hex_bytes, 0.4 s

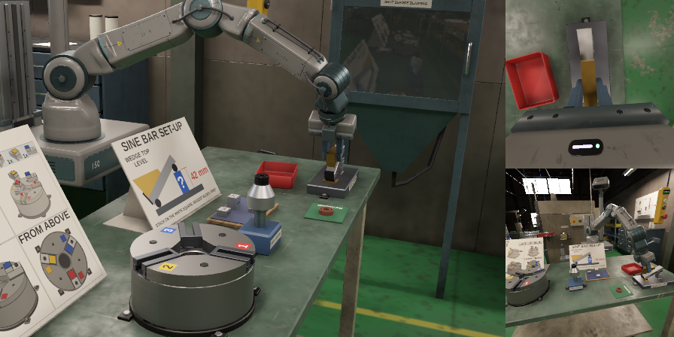R 222 422 1519, 13 91 39, 94 1 -33, 22. Base. Camera 519, 1 29 96, 100 -4 0

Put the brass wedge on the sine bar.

7D6800880800800800FF5800800800
